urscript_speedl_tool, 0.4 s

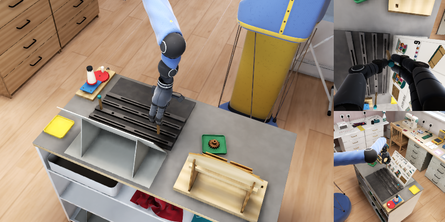R -1 1070 918, -12 99 -9, -40 -13 -91, 7, tips 0 -15 176, 15 13 178, -15 15 178. Base. Camera 2095, 2 74 67, 100 -3 0

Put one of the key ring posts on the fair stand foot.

speedl(in_tool([0.229, 0.043, 0.013, 0.00, 0.00, 0.00]), a=5)
rq_move(255)
set_thumb([0.000, 0.000, 0.000])
set_index([0.000, 0.000, 0.000])
set_middle([0.000, 0.000, 0.000])
set_base([0.000, 0.000, 0.000])
